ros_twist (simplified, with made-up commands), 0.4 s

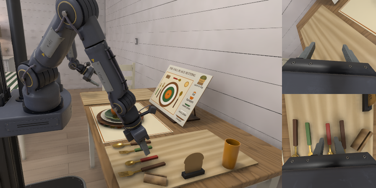R 426 -432 63, 41 1 -91, 3 -100 0, 29. L 405 436 152, 81 -12 -57, -49 -67 -56, 79. Base. Camera 155 -1030 478, 37 89 -28, 93 -37 4

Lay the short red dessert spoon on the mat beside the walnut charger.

right_twist: {linear: {x: 0.015, y: 0.003, z: -0.076}, angular: {x: 0.00, y: 0.00, z: 0.01}}
right_gripper: {position: 0.029}
left_twist: {linear: {x: 0.000, y: 0.000, z: 0.000}, angular: {x: 0.00, y: 0.00, z: 0.00}}
left_gripper: {position: 0.079}
cmd_vel: {linear: {x: 0.000, y: 0.000}, angular: {z: 0.000}}
